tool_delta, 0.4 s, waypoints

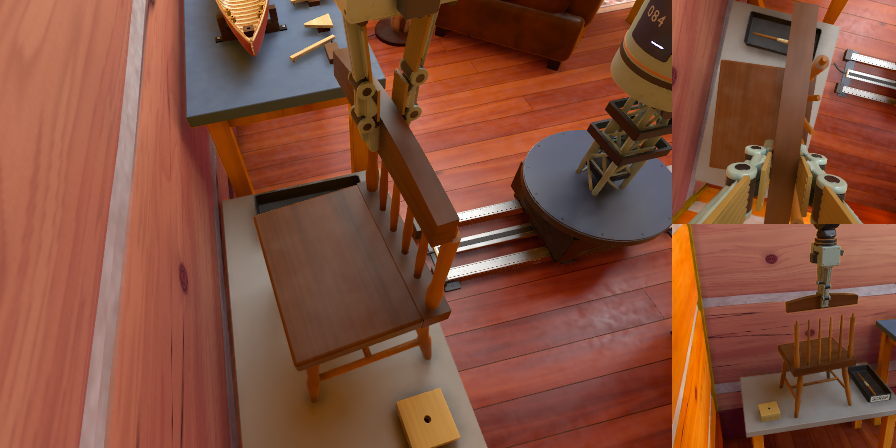R 38 365 400, -2 100 -1, 95 2 32, 24. Base. Camera 1398, -5 82 57, 100 6 0

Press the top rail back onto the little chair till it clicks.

R500539519497501500476 B500500500
